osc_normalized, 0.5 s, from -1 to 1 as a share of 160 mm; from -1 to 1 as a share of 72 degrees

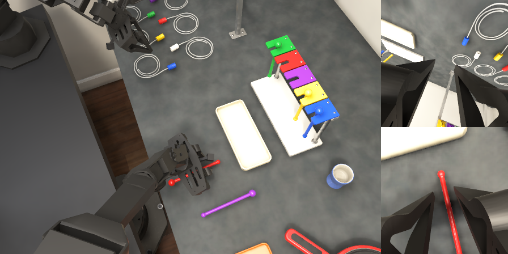R 410 -196 24, 45 4 -89, -4 -100 -6, 31. L 412 117 176, 51 -19 -84, 7 98 -19, 31. Camera 311 -457 831, 13 42 -90, 89 -44 -8

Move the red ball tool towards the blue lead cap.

[0.007, -0.003, -0.065, -0.002, 0.004, 0.005, 0.08, 0.000, 0.000, 0.000, 0.000, 0.000, 0.000, 0.08]
